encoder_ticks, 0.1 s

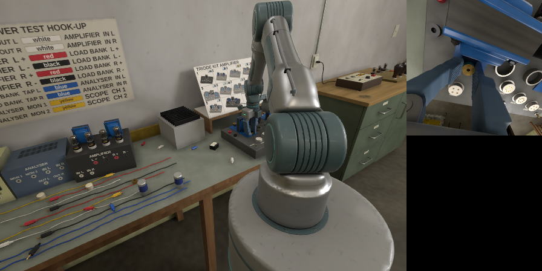R joints 52 52 90 -5 35 145, 407 -496 56, -1 -7 -100, -21 -98 7, 24. Torso joints 253. Base. Camera -69 385 589, 61 -63 -49, -74 -67 -7
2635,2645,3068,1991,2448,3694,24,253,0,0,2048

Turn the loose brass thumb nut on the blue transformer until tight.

2633,2646,3068,1973,2455,3898,34,253,0,0,2048
